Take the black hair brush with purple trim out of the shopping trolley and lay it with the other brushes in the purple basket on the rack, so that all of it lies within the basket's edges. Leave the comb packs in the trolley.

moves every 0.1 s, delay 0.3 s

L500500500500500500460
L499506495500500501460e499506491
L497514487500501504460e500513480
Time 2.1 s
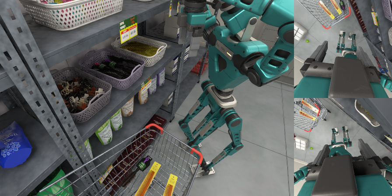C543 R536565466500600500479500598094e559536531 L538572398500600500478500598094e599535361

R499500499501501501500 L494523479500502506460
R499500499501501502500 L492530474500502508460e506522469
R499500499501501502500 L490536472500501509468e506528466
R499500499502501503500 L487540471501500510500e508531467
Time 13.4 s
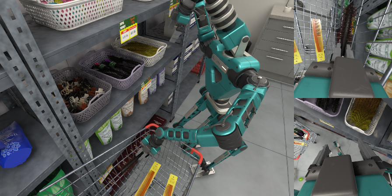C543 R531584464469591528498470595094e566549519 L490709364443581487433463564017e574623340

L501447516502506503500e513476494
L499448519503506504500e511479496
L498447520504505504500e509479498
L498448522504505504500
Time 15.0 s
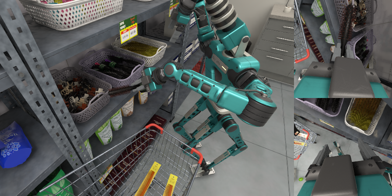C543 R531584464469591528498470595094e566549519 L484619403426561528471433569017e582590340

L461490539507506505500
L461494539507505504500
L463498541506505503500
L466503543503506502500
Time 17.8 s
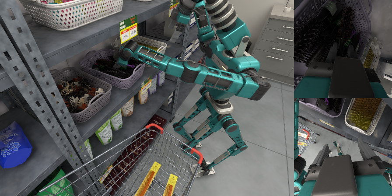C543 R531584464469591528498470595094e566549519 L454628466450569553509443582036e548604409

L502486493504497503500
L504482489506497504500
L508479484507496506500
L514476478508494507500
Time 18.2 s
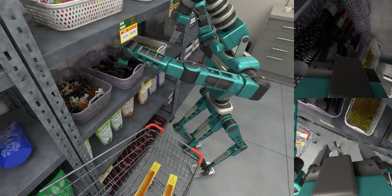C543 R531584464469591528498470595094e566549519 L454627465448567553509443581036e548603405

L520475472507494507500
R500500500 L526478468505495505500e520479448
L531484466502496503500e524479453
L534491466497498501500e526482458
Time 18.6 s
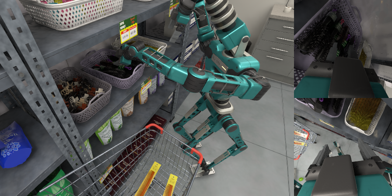C543 R531584464469591528498470595094e566549519 L457618458439557555508436576036e550599385

L534497468494499499500e526485465
L534501471493499498500
L532505474493499498500
L529505477493499498500
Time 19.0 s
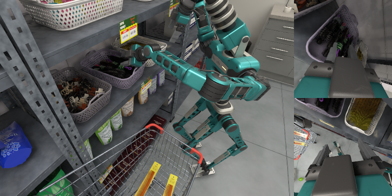C543 R531584464469591528498470595094e566549519 L470610443432551552507434575036e560590364

L526506481493499497500
L522506484494499497500
L515505489496500498500
L506502495
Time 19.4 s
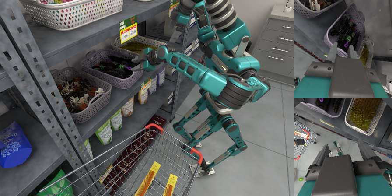C543 R531584464469591528498470595094e566549519 L484611432432557545505441581036e571586352

hold
hold
hold
hold
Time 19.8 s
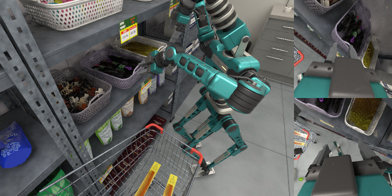C543 R531584464469591528498470595094e566549519 L491613427433562542503446584036e575585348

hold
hold
hold
hold
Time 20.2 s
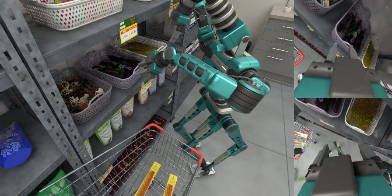C543 R531584464469591528498470595094e566549519 L491613427433562542503446584036e575585348

hold
hold
hold
hold
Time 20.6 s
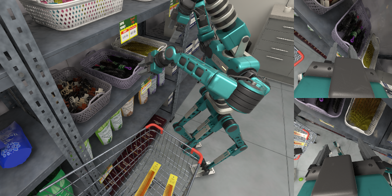C543 R531584464469591528498470595094e566549519 L491613427433562542503446584036e575585348

done
